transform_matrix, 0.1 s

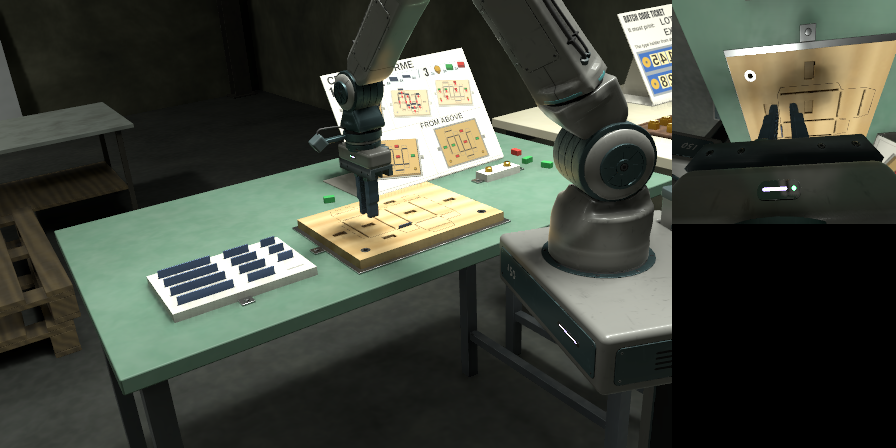R 369 -260 75, 0 0 -100, 36 -93 0, 16. Base. Camera 554 858 517, -10 -92 -38, -98 15 -10
matrix: 0.934 0.357 -0.001 0.369 0.357 -0.934 0.004 -0.260 0.000 -0.004 -1.000 0.075; gripper: 0.016
base: 0.000 0.000 0.000

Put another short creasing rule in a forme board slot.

matrix: 0.934 0.358 0.001 0.421 0.358 -0.934 0.005 -0.248 0.003 -0.004 -1.000 0.078
